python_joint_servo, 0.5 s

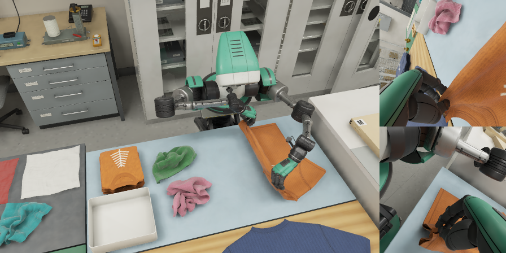R joints 141 42 -91 130 129 -54 -6, 318 37 900, -12 -1 -99, -5 100 0, 0, tips 14 50 120, 22 56 125, 3 57 125, -12 52 122, -28 54 109. L joints 114 23 -70 57 99 -70 -61, 740 62 897, 38 2 -92, -6 100 0, 0, tips 19 -47 121, 25 -60 126, 3 -54 124, -12 -51 122, -27 -53 109. Torso joints 77. Base. Camera 1444 -478 2077, -69 13 -71, 19 98 -1
right.servo_j([2.459, 0.724, -1.597, 2.269, 2.243, -0.934, -0.106])
right.gripper.move(0.000)
right.move_thumb(0.014, 0.050, 0.120)
right.move_index(0.022, 0.056, 0.125)
right.move_middle(0.003, 0.057, 0.125)
right.move_ring(-0.012, 0.052, 0.122)
right.move_little(-0.028, 0.054, 0.109)
left.servo_j([1.986, 0.400, -1.219, 1.000, 1.725, -1.222, -1.073])
left.gripper.move(0.000)
left.move_thumb(0.019, -0.047, 0.121)
left.move_index(0.025, -0.060, 0.126)
left.move_middle(0.003, -0.054, 0.124)
left.move_ring(-0.012, -0.051, 0.122)
left.move_little(-0.027, -0.053, 0.109)
torso.move(0.077)
base.move(0.000, 0.000, 0.000)

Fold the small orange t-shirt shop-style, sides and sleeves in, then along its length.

right.servo_j([2.408, 0.822, -1.619, 2.324, 2.219, -0.950, -0.158])
right.move_thumb(0.019, 0.074, 0.106)
right.move_index(0.020, 0.036, 0.116)
right.move_middle(0.004, 0.047, 0.120)
left.servo_j([1.967, 0.330, -1.229, 0.946, 1.705, -1.203, -1.062])
left.move_thumb(0.020, -0.075, 0.104)
left.move_index(0.019, -0.036, 0.116)
left.move_middle(0.004, -0.046, 0.120)
